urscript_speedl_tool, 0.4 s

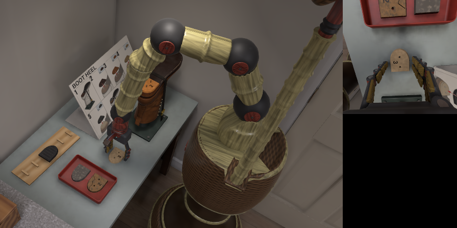R -22 1348 864, 0 100 -1, -87 0 49, 77. Camera 1372, 12 76 63, 99 -16 0

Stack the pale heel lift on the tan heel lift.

speedl(in_tool([0.000, -0.002, 0.007, 0.00, 0.00, 0.00]), a=5)
rq_move(183)
